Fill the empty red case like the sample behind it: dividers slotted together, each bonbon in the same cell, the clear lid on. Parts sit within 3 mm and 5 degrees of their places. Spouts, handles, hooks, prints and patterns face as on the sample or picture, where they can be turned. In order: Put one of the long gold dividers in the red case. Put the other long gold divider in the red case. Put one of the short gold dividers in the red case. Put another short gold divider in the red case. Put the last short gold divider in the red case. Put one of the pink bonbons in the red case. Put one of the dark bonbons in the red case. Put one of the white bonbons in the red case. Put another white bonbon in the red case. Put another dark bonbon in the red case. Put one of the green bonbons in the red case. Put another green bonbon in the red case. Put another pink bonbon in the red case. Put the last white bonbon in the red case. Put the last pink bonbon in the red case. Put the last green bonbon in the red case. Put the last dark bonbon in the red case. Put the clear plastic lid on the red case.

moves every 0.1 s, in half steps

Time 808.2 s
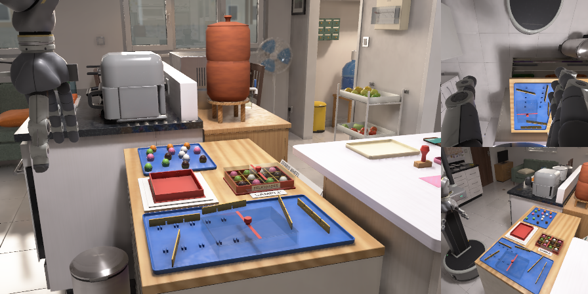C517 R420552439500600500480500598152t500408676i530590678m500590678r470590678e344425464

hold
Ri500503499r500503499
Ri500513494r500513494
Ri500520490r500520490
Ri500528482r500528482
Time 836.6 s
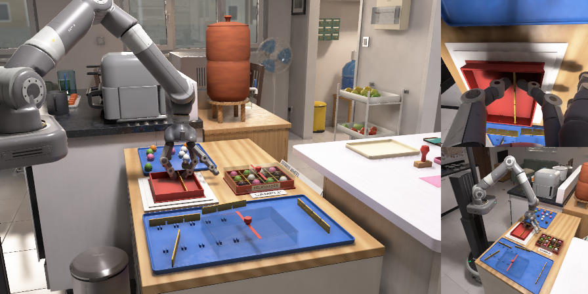C517 R466622588494598482598509519012t500480677i530624658m500515677r470624658e403481594

Rm500507503
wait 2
R503488499t500499499i500501499m500503501r500501499
R505472498
R513450491m500502500e486478488
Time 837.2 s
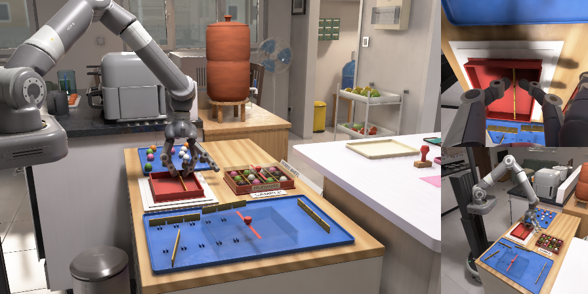C517 R466619587494598482598509518015t500480676i530624657m500518679r470624657e402479593

R527434482501500498500m500500499
R549438466502498496500
R571450449505498496500
R586464438505498494500
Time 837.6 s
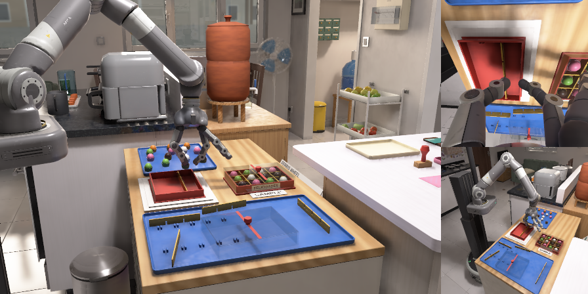C517 R479605579498599485598505520016t500479676i530625657m500518678r470625657e404473586

R588476437506498492500
R588484437506498492500
R590488438506498492500
R589492436506498492500e556514466
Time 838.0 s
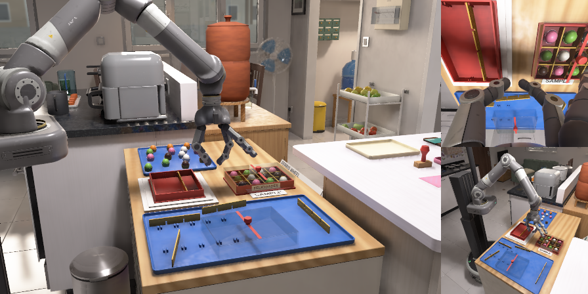C517 R497602567503599489598500521016t500479676i530625657m500518678r470625657e416473577

R589494436506498492500
R588496437506498492500
R591498436506498492500
R590500434506498492500
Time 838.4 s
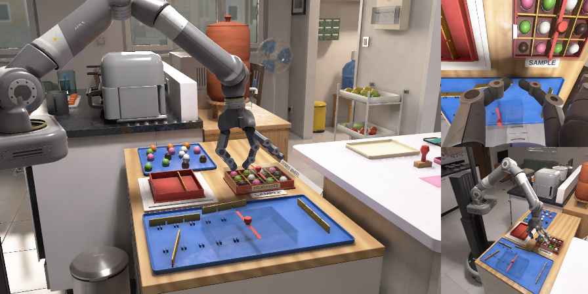C517 R516601553507600493597494523016t500479676i530625657m500518678r470625657e429478568

R589500436507498490500
R588500437507498490500
R589500436506498492500e553540449
R590502438506498492500e553546449
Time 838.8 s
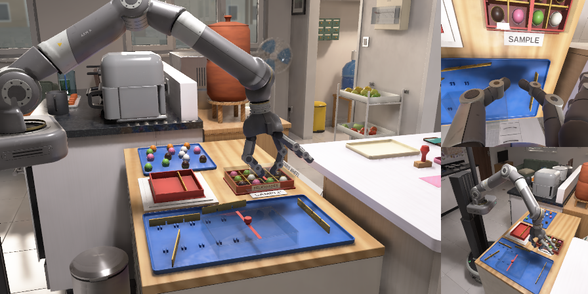C517 R536601539513599498596488524016t500479676i530625657m500518678r470625657e442486557

R590502438507498490500e552548443
R590502438507498490500
R587504439507498490500
R582508445506500492500
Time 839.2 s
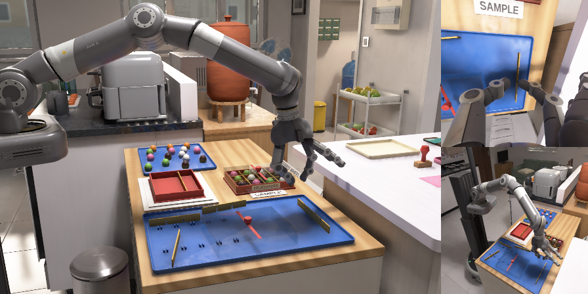C517 R556601525518598503595482525016t500479676i530625657m500518678r470625657e453498543

R569510452505500496500
R540508475
R513504493
hold
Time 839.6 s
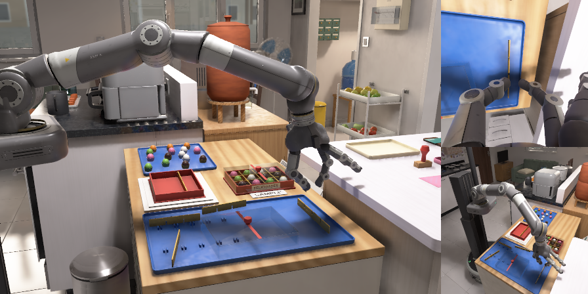C517 R566603519519598505595480524016t500479676i530625657m500518678r470625657e459509534

hold
hold
hold
R499498502t500502500i500487510m500498500r500487510
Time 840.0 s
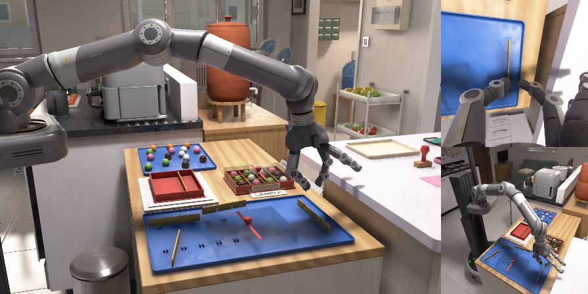C517 R566603519520598505595479524016t500479676i530625657m500518678r470625657e459509535

Ri500486511r500486511
Ri500486510r500486510
Ri500485509r500485509
Ri500485509r500485509
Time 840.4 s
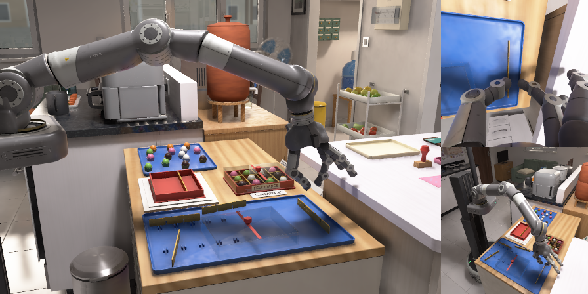C517 R566603519520598505595479524012t500481676i530609669m500517678r470609669e459509535

Ri500485508r500485508
Ri500487506r500487506
hold
Ri500493502r500493502
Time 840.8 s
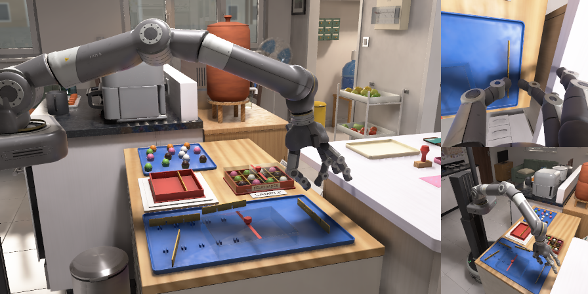C517 R566603519520598505595479524012t500481676i530592677m500517678r470592677e459509535

Ri500494502r500494502
Ri500494501r500494501
Ri500494501r500494501
Ri500499499r500499499
Ri500494501r500494501
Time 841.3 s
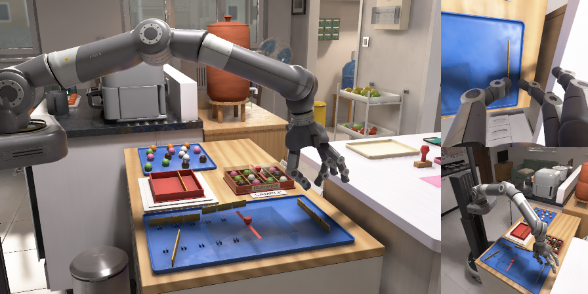C517 R566603519520598505595479524012t500481676i530584679m500517678r470584679e459509535

Ri500494501r500494501
Ri500493501r500493501
Ri500494500r500494500
Ri500495500r500495500
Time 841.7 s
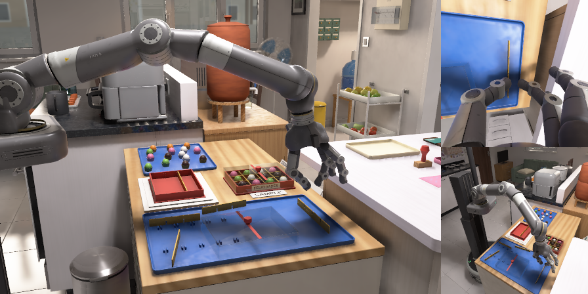C517 R566603519520598505595479524012t500481676i530576679m500517678r470576679e459509535

Ri500495500r500495500
Ri500494500r500494500
Ri500494500r500494500
Ri500494500r500494500
Ri500495499r500495499
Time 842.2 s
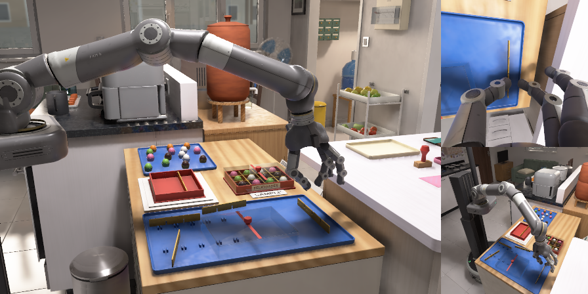C517 R566603519520598505595479524012t500481676i530568679m500517678r470568679e459509535

Ri500495499r500495499
Ri500496499r500496499
R500506500
R500532500
